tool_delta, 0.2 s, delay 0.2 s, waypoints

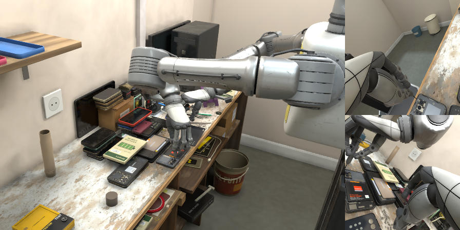R 73 622 1165, -40 91 -14, -86 -42 -29, 12, tips 16 31 122, 18 71 124, 7 47 80, -11 44 71. L 44 624 967, 2 99 -13, -45 13 89, 0, tips 17 -43 133, 26 -59 136, 6 -60 136, -11 -72 132. Camera 710, 2 46 89, 100 -5 0

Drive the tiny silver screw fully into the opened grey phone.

R500499500500500500499t500500500i500499500m500500500r501500500 L502500500501495454499t503487496i497511496m500503498r500500500
